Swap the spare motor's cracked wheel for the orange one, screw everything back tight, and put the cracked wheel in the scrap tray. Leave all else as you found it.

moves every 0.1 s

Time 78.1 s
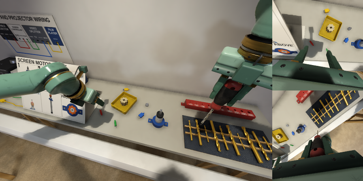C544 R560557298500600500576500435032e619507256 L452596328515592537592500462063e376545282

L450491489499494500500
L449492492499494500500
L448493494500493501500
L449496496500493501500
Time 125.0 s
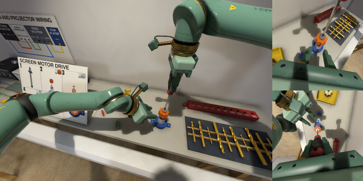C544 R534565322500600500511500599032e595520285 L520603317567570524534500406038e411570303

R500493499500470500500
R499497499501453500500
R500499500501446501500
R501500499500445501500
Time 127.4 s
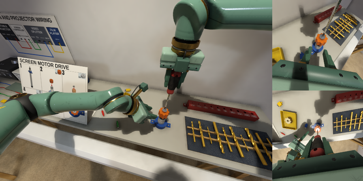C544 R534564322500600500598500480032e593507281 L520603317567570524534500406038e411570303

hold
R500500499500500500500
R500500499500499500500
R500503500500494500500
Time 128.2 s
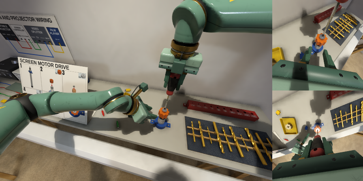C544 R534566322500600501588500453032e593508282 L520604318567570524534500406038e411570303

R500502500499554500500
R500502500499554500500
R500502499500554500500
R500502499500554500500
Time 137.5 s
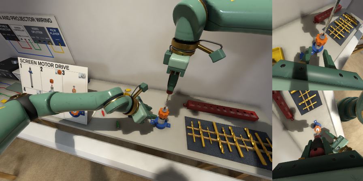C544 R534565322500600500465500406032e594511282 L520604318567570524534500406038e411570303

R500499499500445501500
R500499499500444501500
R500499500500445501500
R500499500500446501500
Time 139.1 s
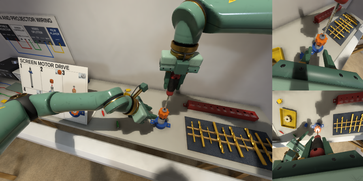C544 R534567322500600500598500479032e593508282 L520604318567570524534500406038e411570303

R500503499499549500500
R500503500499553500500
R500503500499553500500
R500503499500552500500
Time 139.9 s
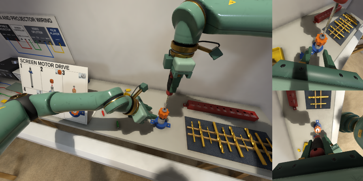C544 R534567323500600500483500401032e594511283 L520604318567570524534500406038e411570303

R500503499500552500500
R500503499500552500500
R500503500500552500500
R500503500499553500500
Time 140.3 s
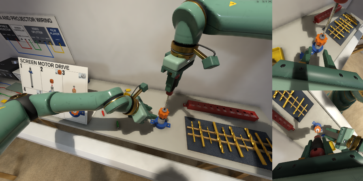C544 R534567322500600500419500441032e595513283 L520604318567570524534500406038e411570303

R500503500499552499500
R500503500500552499500
R500502499500553499500e502511503
R501502499500552500500
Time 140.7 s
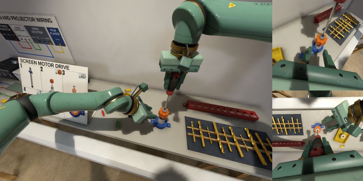C544 R534567322500600500400500505032e595516284 L520604318567570524534500406038e411570303

R501502500500552500500
R500502500500553499500
R500502499500553499500
R500502500500553499500
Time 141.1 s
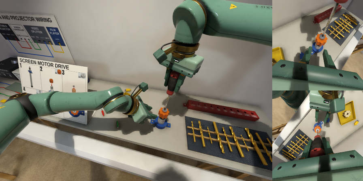C544 R534566322500600500432500573032e595518285 L520603317567570524534500406038e411570303

R501502500499553500500
R501502500499552500500
R500502499500553499500
R500502499500554499500
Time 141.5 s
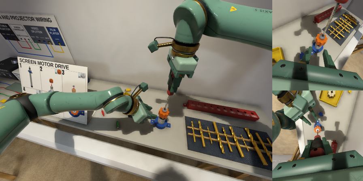C544 R534566322500600501512499599032e596521286 L520603317567570524534500406038e411570303

R500502500499553499500
R500502500499550500500
R500502500499532500500
R500502499500513500500
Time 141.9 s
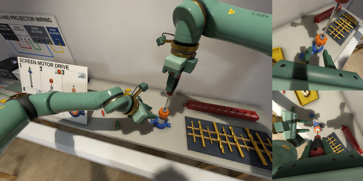C544 R534566322500600500569500572032e595524286 L520603317567570524534500406038e411570303

R500502499
hold
R500501500499501500500 L499498499499499500508
R500498500499497500500 L493487497496494503500
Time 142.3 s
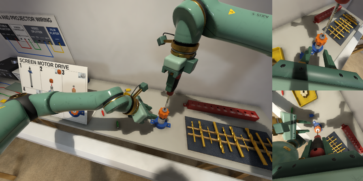C544 R534566322500600500570500571032e595524286 L520603317567570524534499406046e411570303

R500493499500493500500 L487475495493489507500
R500484499 L487468495492487508500
R500479499501497501500 L491466495491486508500
R499481499503496506500 L494466497491486509500
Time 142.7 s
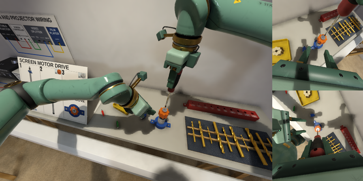C544 R534561322500600501565500576032e595520286 L515591316554579527551494414046e414559308

R498487499505493512500 L497466498491486509500
R499490498506492515500 L499465498490486509500
R499491497507492515500 L500465498490486508500
R499491496507491515500 L500465498491486508500
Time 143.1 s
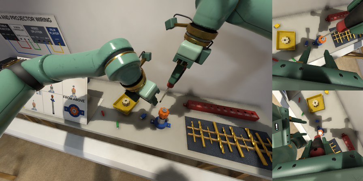C544 R533556321480598509555504583032e603526282 L514576316538589525569491428046e423544312

R499491495506491515500 L501465498491486509500
R499491494506491515500 L502464498491486509500
R500492493507491515500 L503465498491486508500
R500492493507491515500 L503466498491487508500
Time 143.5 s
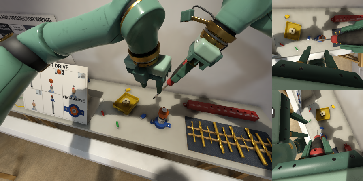C544 R532552319457589514542505591032e611534277 L514561315521596520584493446046e433528313

R500492493506492515500 L504466498491487508500
R500492493506492515500 L504465498491486508500
R501492492507491515500 L505465498492486508500
R501492491507491515500 L506466498492486508500
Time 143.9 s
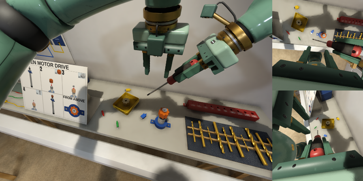C544 R533549316437576516528503596032e618543270 L516546315506599510594498466046e444513309

R501492491506491515500 L505469498492484508500
R501492492506491515500 L503480499495470504500
R501493492506492514500 L501493500499454500500
R500496495504495509500 L499500500500446499500e504510505
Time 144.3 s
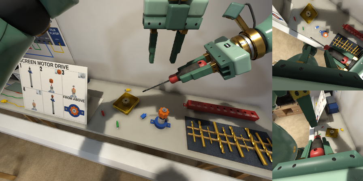C544 R533546313421559513515498599032e622552264 L518537315498600503599502511046e451505305

L499500500501445499500
L500500500501445499500e502504502
L500500499501445499500
L499499499501445499500e500500500
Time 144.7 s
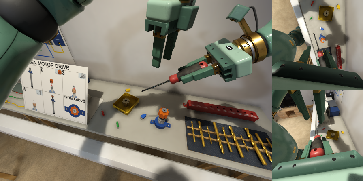C544 R533546313419557513514498599032e622554263 L518538315498600502559499580046e452509306

L503500498501449499500e503499499
L520502494500468500500
L536506490
L529518493
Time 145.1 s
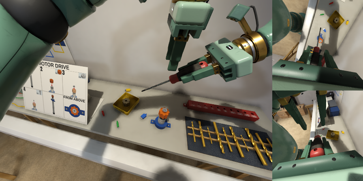C544 R533546312419557513514498599032e622553263 L526539313497600502514498599046e460509304

L511529498
L498529501
L497521501500500499500
L500511499
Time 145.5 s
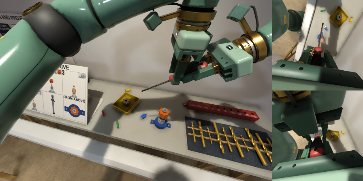C544 R533546312419557513514498599032e623553263 L528550312497600502514498599046e461517307

L501505499
hold
hold
L499500499500500500460
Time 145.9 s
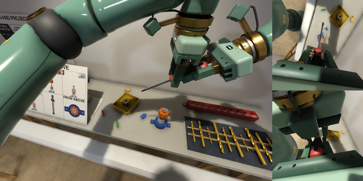C544 R533546312419557513514498599032e622553263 L528551312497600502514498599046e460518308

L500500499500500500460
L500499499500500500472
hold
hold
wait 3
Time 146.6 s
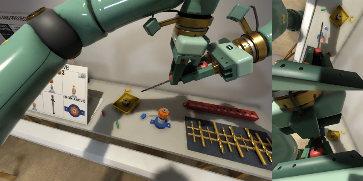C544 R533546312419557512514498599032e622553263 L528551312497600502514498599026e460518308

R500499500500501500516
hold
hold
hold
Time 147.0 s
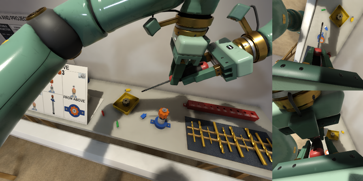C544 R533546312419557513514498599048e622553263 L528551312497600502514498599026e460518308

R506495498
R518487496500499500500
R530479495
R539472494
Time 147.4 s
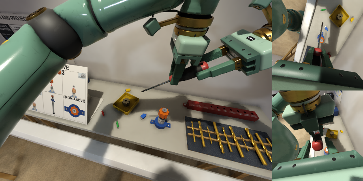C544 R543539311419557512514498599048e625551260 L528551312498600502514498599026e460518308

R533476495
R516488497
R503497499
hold
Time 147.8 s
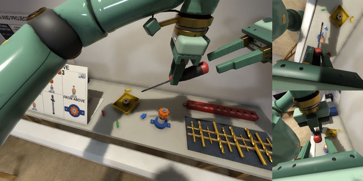C544 R549535310419557512514498599048e628547256 L528551312497600502514498599026e460518308

hold
hold
B500499500
B500494498
B501485493
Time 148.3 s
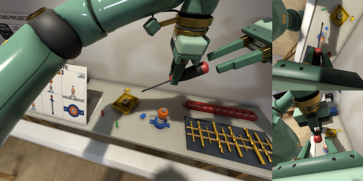C544 R549534310419557512514498599048e628547256 L528551312498600502514498599026e460518308

B501475488
L504500499 B501465484
B501459482
B502455480
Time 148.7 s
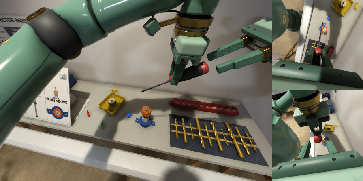C544 R549535310419557512514498599048e625547257 L528551312497600502514498599026e457518308

B502453479
B501454480
B501458481
B501464484
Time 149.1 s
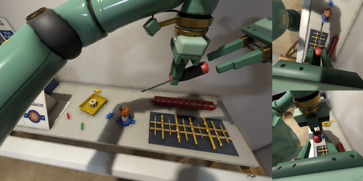C544 R549535310418557512514498599048e625547257 L528551312497600502514498599026e457518308

B501473488
B501484493
hold
hold
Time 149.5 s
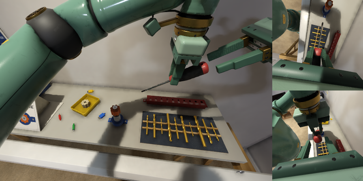C544 R549535310419557512514498599048e627547256 L528551312497600502514498599026e460518308

hold
hold
hold
hold
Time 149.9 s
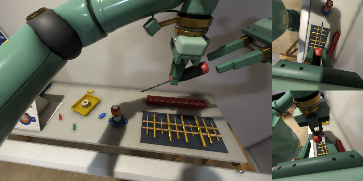C544 R549535310419557512514498599048e627547256 L528551312497600502514498599026e460518308

hold
L479505509500500502500
L459512518501500504500
L449514522501500504500
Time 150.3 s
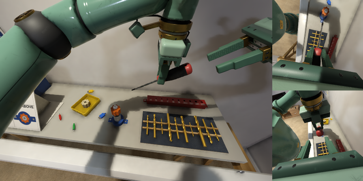C544 R549535310419557512514498599048e627547256 L517555317494600503514498599026e453519310

L449514522500500505500
L450514521500500506500
L452514521501500505500
L452514521501500505500
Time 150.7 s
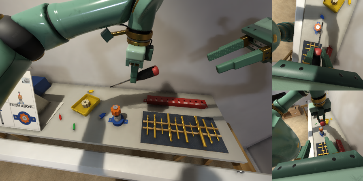C544 R549535310419557512514498599048e627547256 L496561327488599504515498599026e435521312

L450515521501500505500
L450515522501500505500
L451515521500500505500
L452515521500500506500
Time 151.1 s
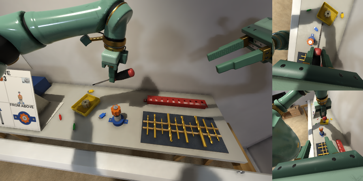C544 R549535310419557512514498599048e628547256 L475568337480598504515499599026e420523309

L452516521501500505500
L451516521501500505500
L452516520501500505500
L452517521501500505500
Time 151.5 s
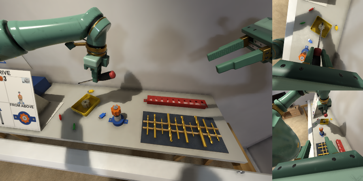C544 R549535310419557512514498599048e628547256 L454576346474596505515499599026e408525306

L452517520501500505500
L452518520501500505500
L453518520501500505500
L453519520501500505500
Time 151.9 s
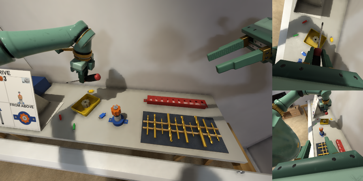C544 R549535310419557512514498599048e628547256 L433584356467594505515500599026e400528302

L453519520502500505500
L453520519502500505500
L454521519501500505500
L454522519501500505500
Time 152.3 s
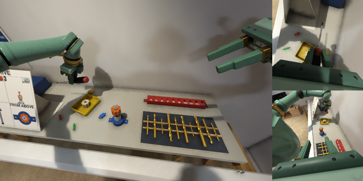C544 R549535310419557512514498599048e628547256 L412593364460592506515500599026e396533300

L454523519501501505500
L455524518501501505500
L456526517501500505500
L456529516502500505500
